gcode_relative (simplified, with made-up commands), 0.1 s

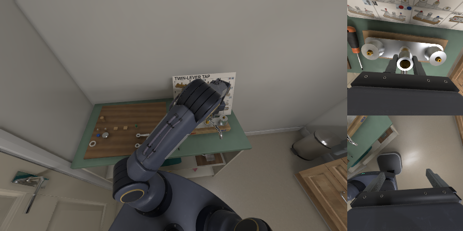R 331 -351 1286, 0 0 -100, 0 -100 0, 110. L 558 31 983, 0 1 -100, 54 -84 0, 38. Base. Head 25 52. Camera 41 31 1584, 56 27 -78, 43 -90 0

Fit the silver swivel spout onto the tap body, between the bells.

T2 G91 G1 X0.0 Y0.0 Z-4.2 A0.0 B0.0 C0.0 S0.0
